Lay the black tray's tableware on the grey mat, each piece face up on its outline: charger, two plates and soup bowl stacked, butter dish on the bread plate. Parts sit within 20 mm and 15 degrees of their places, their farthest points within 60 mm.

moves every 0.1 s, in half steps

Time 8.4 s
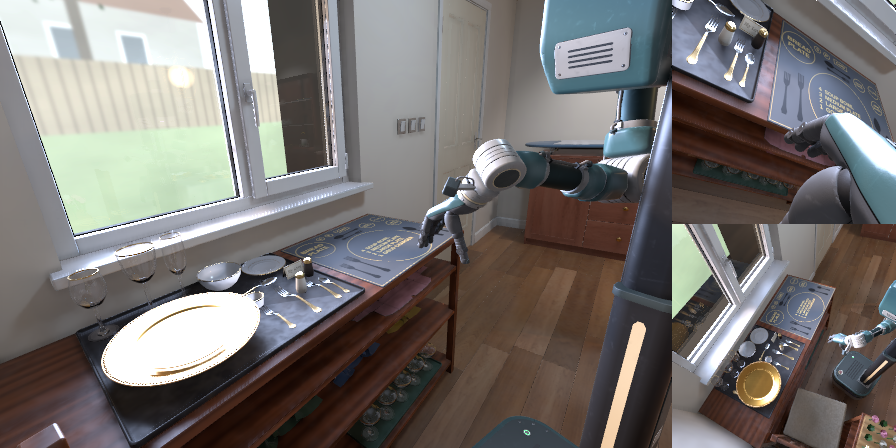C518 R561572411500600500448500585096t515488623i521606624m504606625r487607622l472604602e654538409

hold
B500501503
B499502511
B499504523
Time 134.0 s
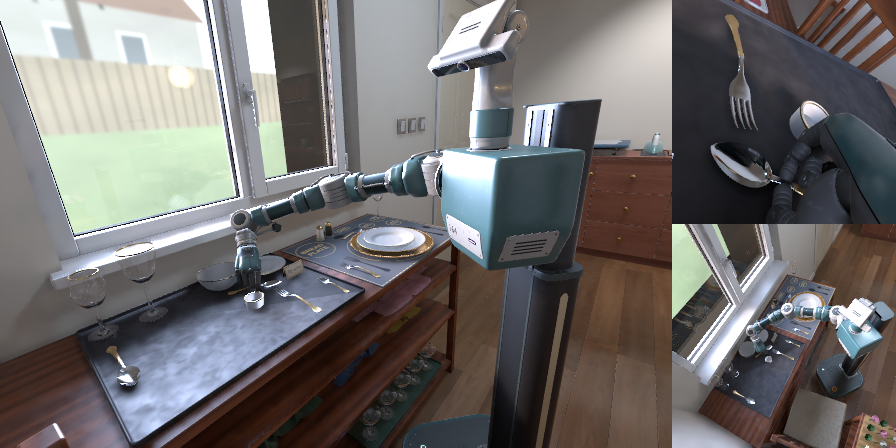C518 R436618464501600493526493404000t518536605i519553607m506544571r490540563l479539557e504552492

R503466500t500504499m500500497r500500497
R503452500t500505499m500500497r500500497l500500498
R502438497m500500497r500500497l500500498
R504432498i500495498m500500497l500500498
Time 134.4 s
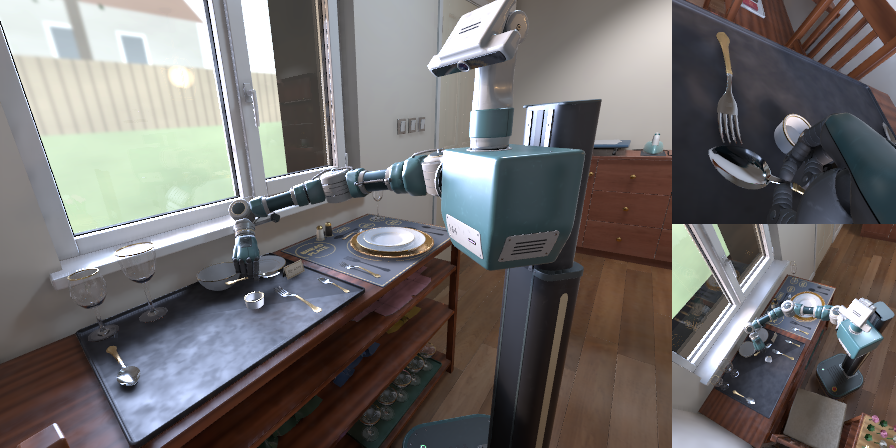C518 R436609464501600493526493404000t518537606i519553607m506544567r490540559l479539554e505548495

R504442498m500500497r500501497l500501498
R503458500
R504480498i501495497m500501497l500501499
hold
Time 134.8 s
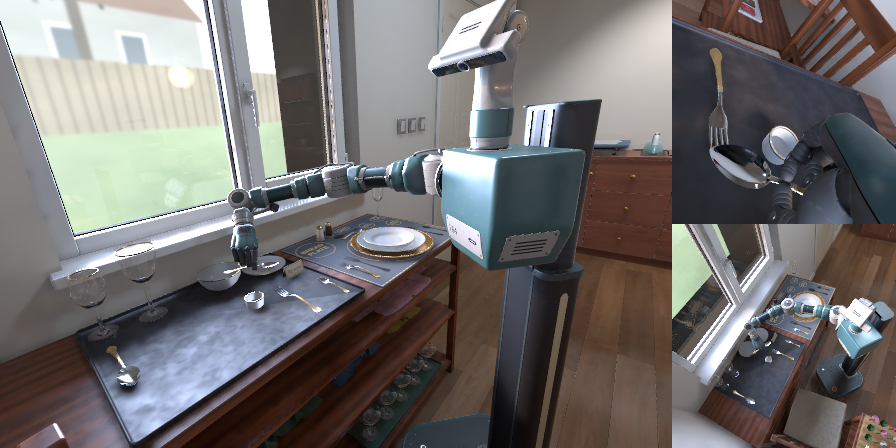C518 R437602464501600493526493404000t518537606i519553608m506544564r490541557l478541552e506544497

R502498497r500501499l500501499
hold
hold
R510488507500506500500r499501499
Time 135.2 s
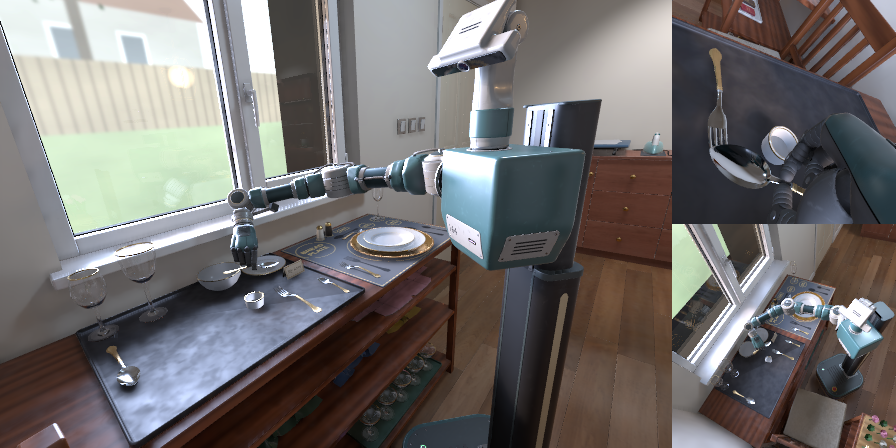C518 R437602464501600493526493404000t518537606i519553608m506545563r490542557l478541551e506544497

R516476519502514501500e524486532
R530464541502526501500e547478558
R540462558503538500500e573474574
R551466576504550501500
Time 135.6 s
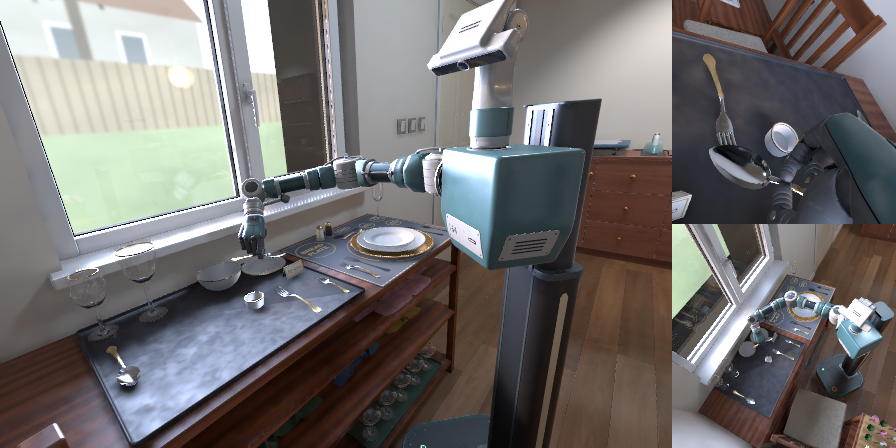C518 R442595473499600494505494400000t518537606i519553608m506545563r490542556l478541551e515540508

R557476585506558499500
R561486590506562499500
R561494590506562499500
R563500591506562499500
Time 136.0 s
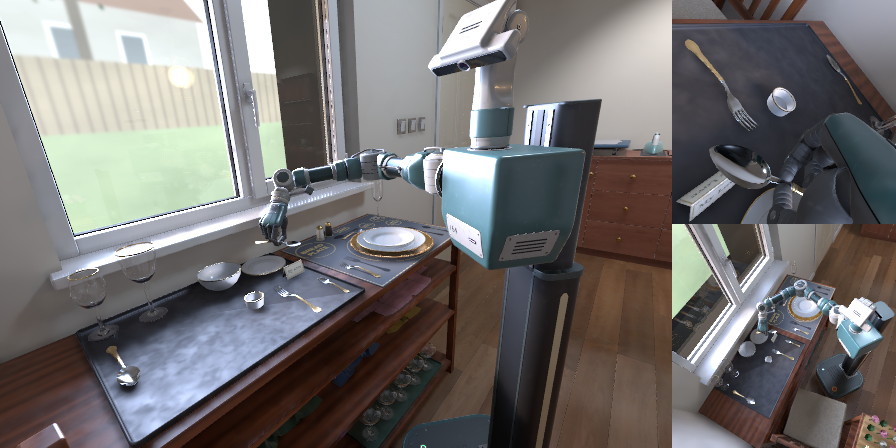C518 R454593492498600499464498407000t518537606i519553608m506545563r490542556l478541551e538537523

R561502590504562498500
R561502590505562496500
R561502590505560496500
R560504592505560496500
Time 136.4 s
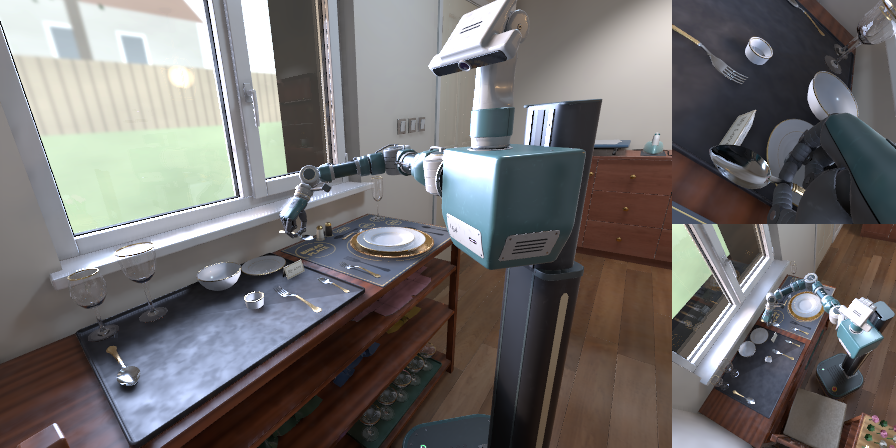C518 R466594511501600502428502430000t518537606i519553608m506545563r490542556l478541551e559535530

R560506592503562495500
R560504592503562495500e580494505
R560504592503562495500e573494501
R560504592502562494500e566494498
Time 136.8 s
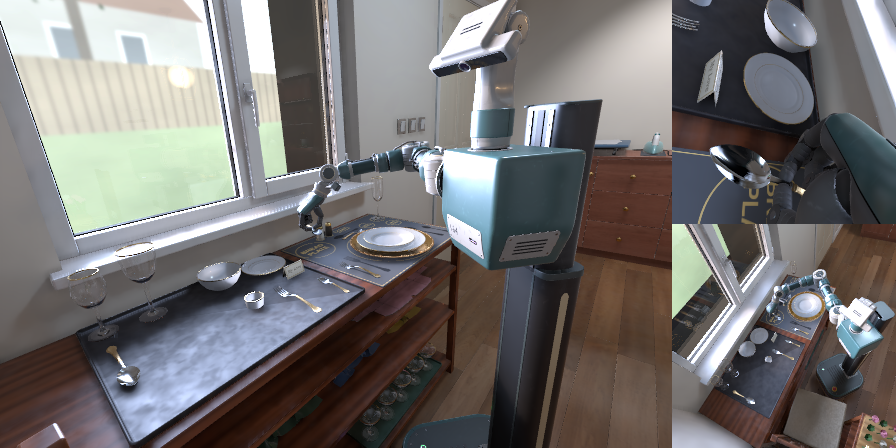C518 R478595530505600502406506467000t518537606i519553608m506545563r490542556l478541551e576534531

R560506592502562494500
R560506592502560494500
R560506592502560494500
R559504593499562494500
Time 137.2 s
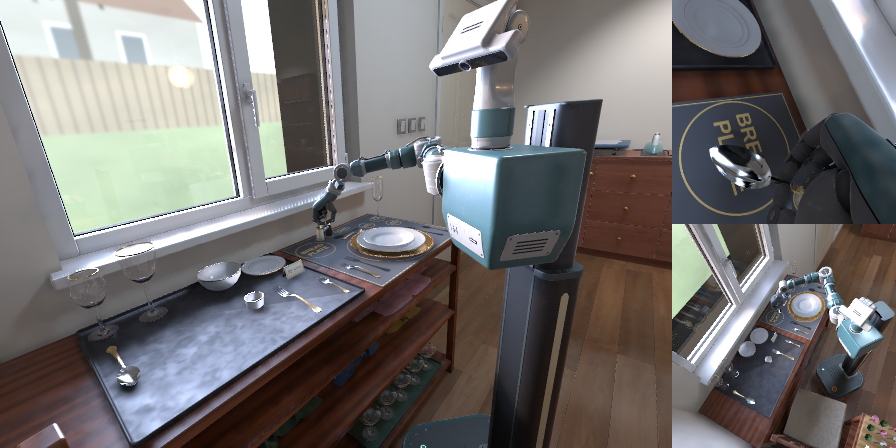C518 R490597548510599499401510509000t518537606i519553608m506545563r490542556l478541551e586531530

R559506593499562494500
R559506593499562494500
R558510591499562494500
R556516587499558494500e503500500
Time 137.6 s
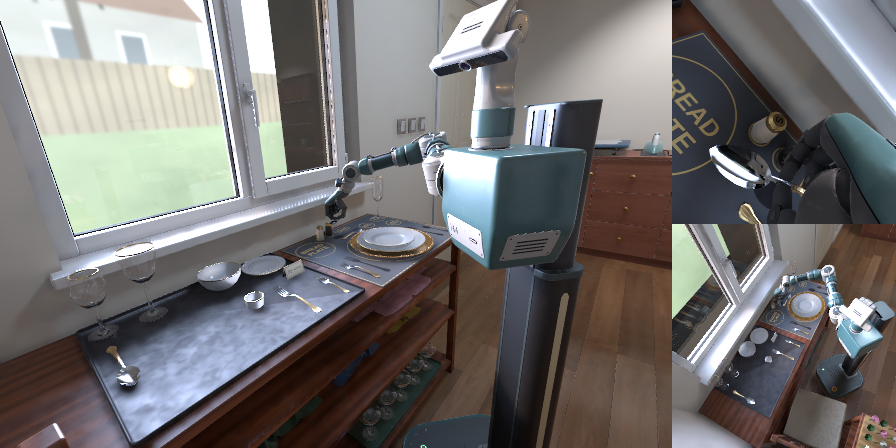C518 R501599567512599492414514549000t518537606i519553608m506545563r490542556l478541551e591527529

R552526579499552494500
R540542561498542496500
R527558541500530497500
R513564519
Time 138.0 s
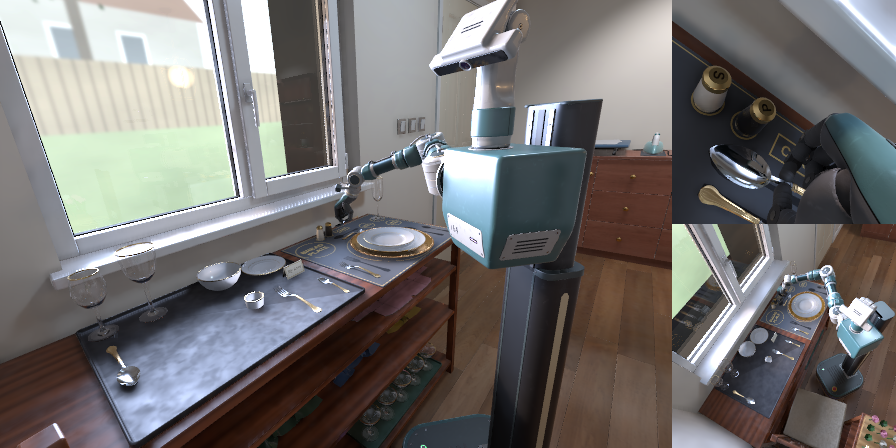C518 R509608579512599488430517570000t518537606i519553608m506545563r490542556l478541551e589528529

R505562506
R501550498500502500500
R500538497
R500522497
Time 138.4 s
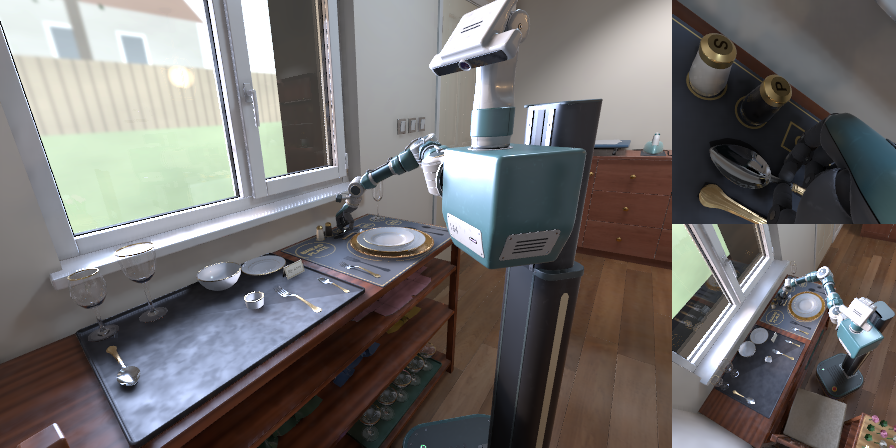C518 R509617579512598487431517571000t518537606i519553608m506545563r490542556l478541551e585529530

R500512497
hold
hold
hold
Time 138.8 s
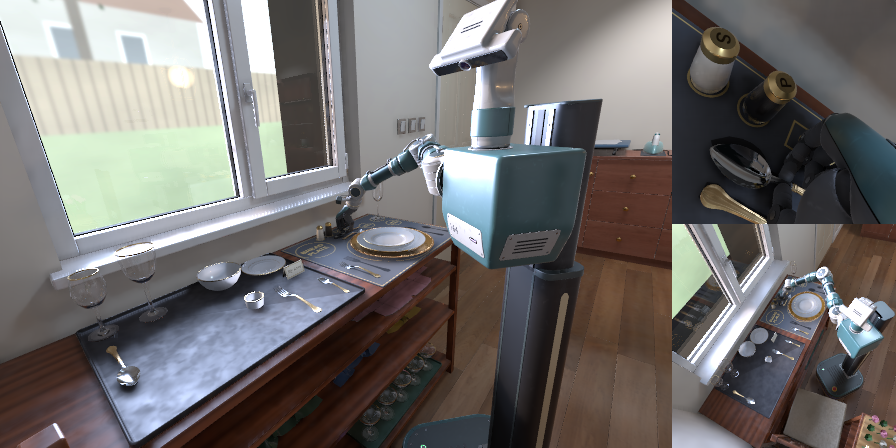C518 R509619579512599487431517571000t518537606i519553608m506545563r490542556l478541551e584530530

hold
hold
R498498496
hold
hold
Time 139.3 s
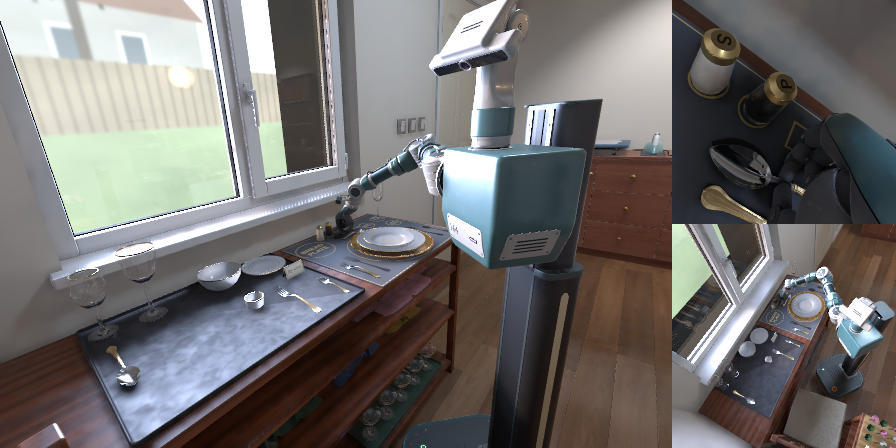C518 R509619579512599487431517571000t518537606i519553608m506545563r490542556l478541551e584530530

hold
Rt501504498i501496498r500501500
Rt500501499i500499499
Rt500499500i500501500r500499500
Rt500499500i500501500r500499500
Rt500498500i500502500
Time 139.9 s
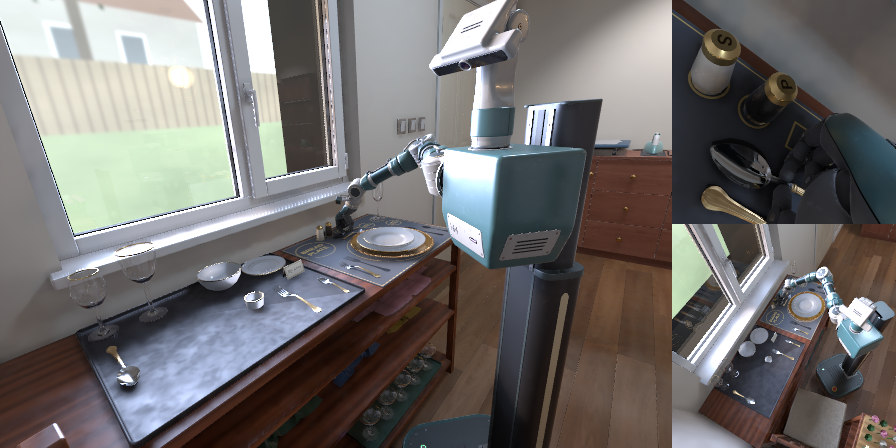C518 R509619579512599487431517571000t518535606i519554608m506545563r490542556l478541551e584530530

Rt500497500i500502499
Rt500494501i499507499m500500502r500500501l500499501
Rt500495500i499508500m500499506r500498503l500499504
Rt500498500m500498507r500499506l500499503
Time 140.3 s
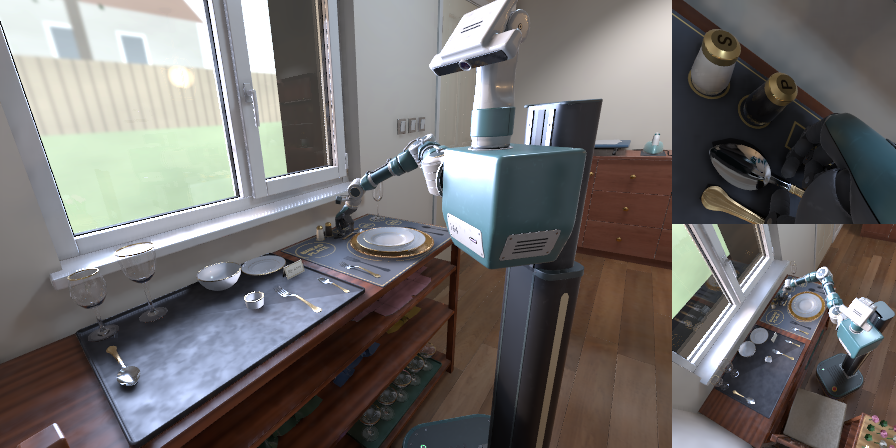C518 R509619579512599487431517571007t518530607i518560607m506545565r490541557l478541552e584530530

Rm500499507r500499504l501499506
R502496497m500500506r500500503
R502482497r500500502l501499504
R502462497r500500502
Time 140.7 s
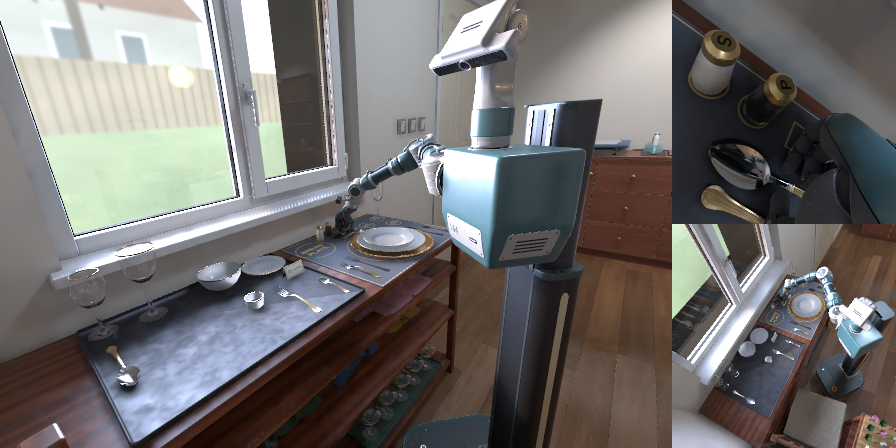C518 R509618579512599487431517571008t518530606i518563608m506543573r490540562l479539558e584529530

R500428497m500500501r500500502
R500400497r500500502l500500501
R501378498r500500502e529490494
R502368497e527490493
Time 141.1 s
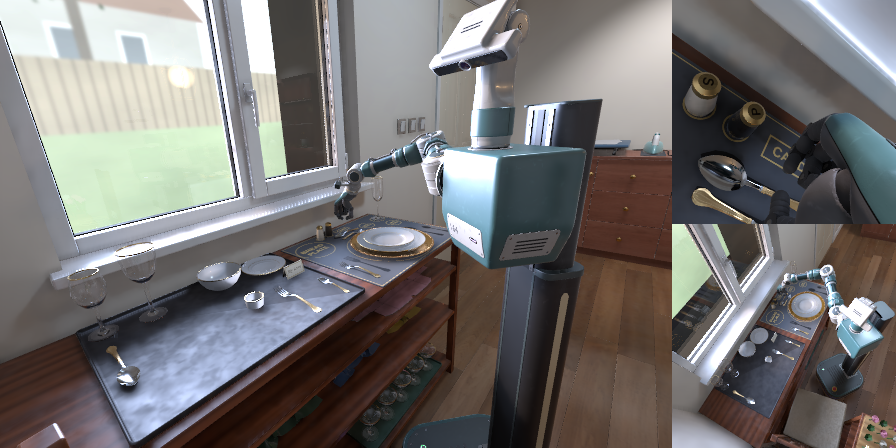C518 R509600579512599488431517571008t518530606i518563608m506543574r490540565l478539560e590526529

R500362497e516488494
R500362497e508488496
R500364497
R500368497
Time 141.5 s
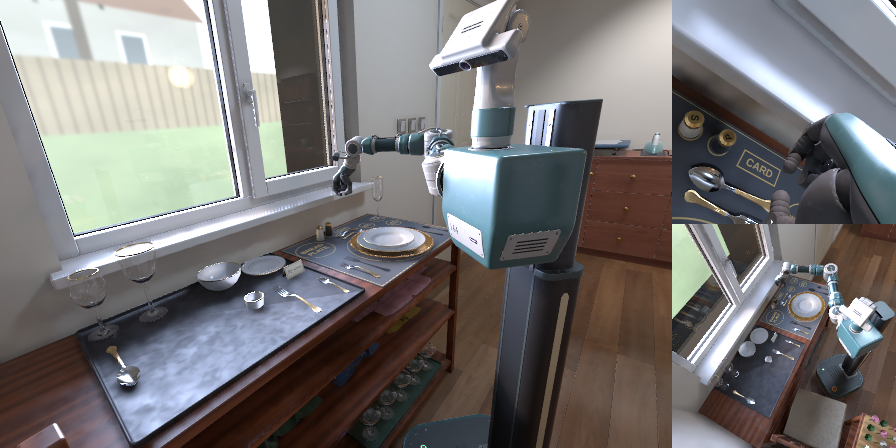C518 R509573579511599488431517571008t518530606i518563608m506543574r490540566l478539560e593524528

R500390497
R500418497
R501456498
hold
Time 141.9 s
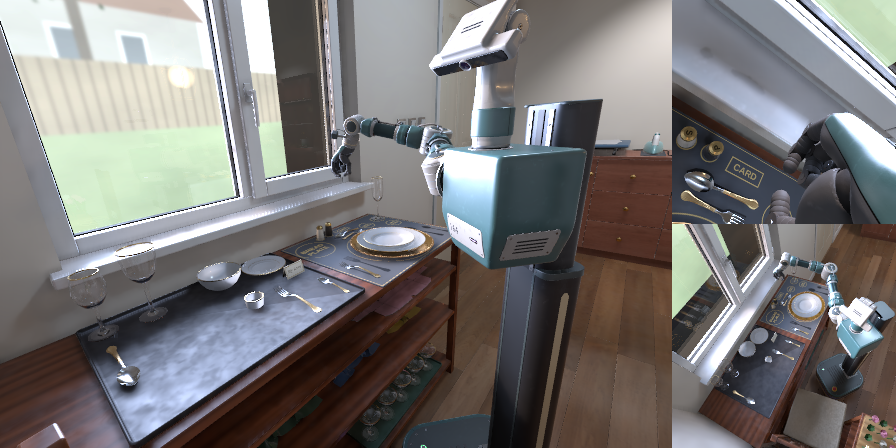C518 R509555579511599487431517571008t518530606i518563608m506543574r490540566l478539560e591522528

hold
R500500497
hold
R498498496
R489496492503496500500
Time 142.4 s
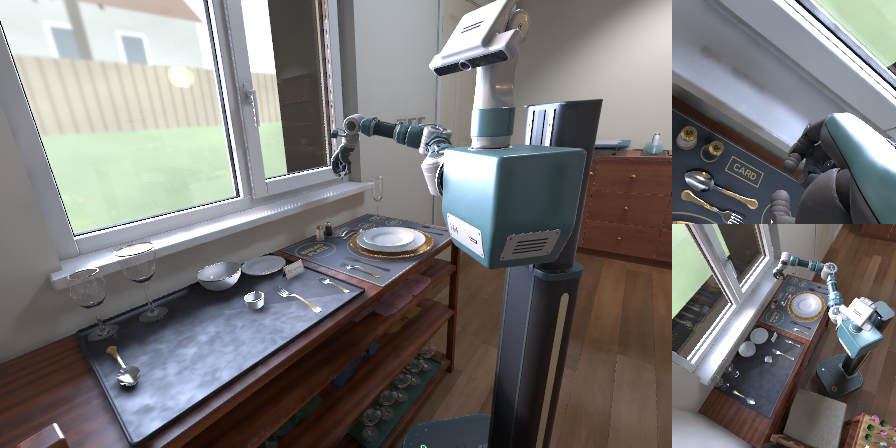C518 R509555579512599487431517571008t518530606i518563608m506543574r490540566l478539560e591522528

R470492483506492499500
R449490471508486499500
R428488456510480500500e459494505
R411488442513474499500e449494506
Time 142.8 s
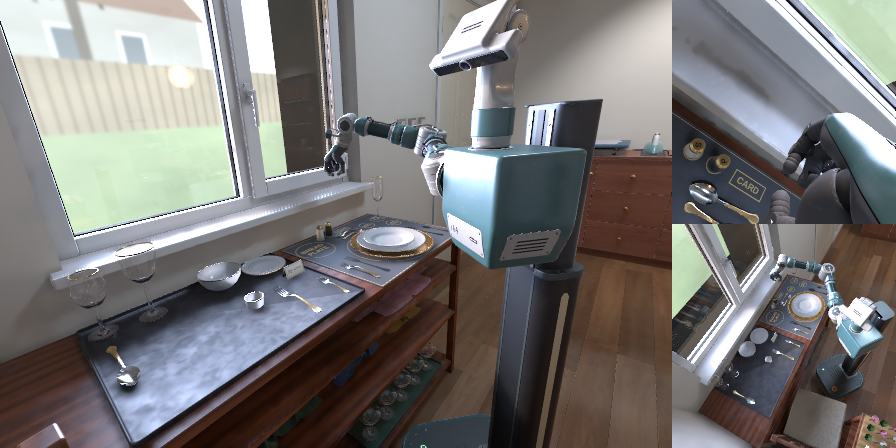C518 R500553574513599493425514565008t518530606i518563608m506543574r490540566l478539560e586522529

R397492424513468499500e439498506
R387500410513464502500e429506506
R382510396510460503500e426514504
R386520384510460503500e424528503
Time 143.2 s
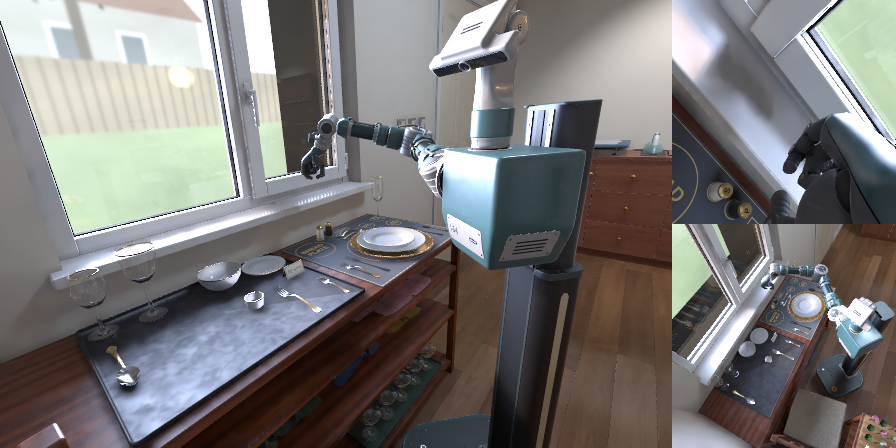C518 R478553558513599506412509546008t518530606i518563608m506543574r490540566l478539560e573522530

R393530374507458505500e424536500
R405538368504460508500e434546497
R421544370500462510500e442556495
R435546375497466510500e450560494
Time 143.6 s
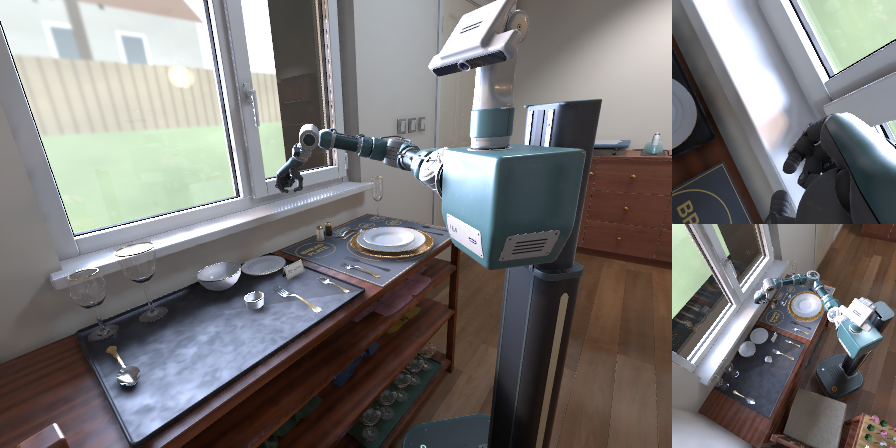C518 R458561533507599512402504521008t518530606i518563608m506543574r490540566l478539560e559531530

R451548386495468511500
R466548400492474511500
R480544414489480512500
R491538430489484512500e488600486
